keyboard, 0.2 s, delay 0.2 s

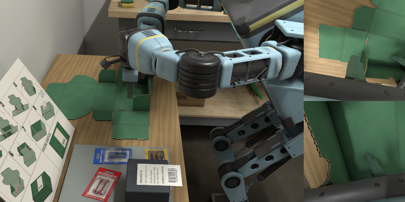R -5 715 1205, -2 99 -14, -100 -2 -2, 56. L -44 623 1016, -1 99 11, -1 -11 99, 0. Base. Camera 1450, 3 54 84, 100 -5 0

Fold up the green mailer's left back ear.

L> a31 f20 s9 k2
